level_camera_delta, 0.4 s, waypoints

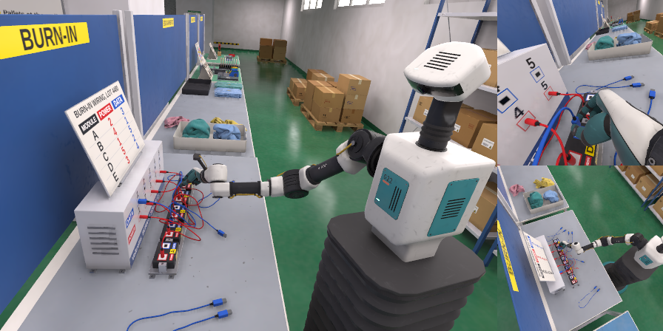R -244 683 1154, -76 65 -4, -5 0 100, 2, tips 17 35 124, 16 60 125, 7 45 62, -10 43 55, -22 42 50. Base. Camera 1619, 3 44 90, 100 -8 0

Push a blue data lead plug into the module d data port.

R501500501500500500498t502513496i502485495m500500501r500500500l500500500 B500500500
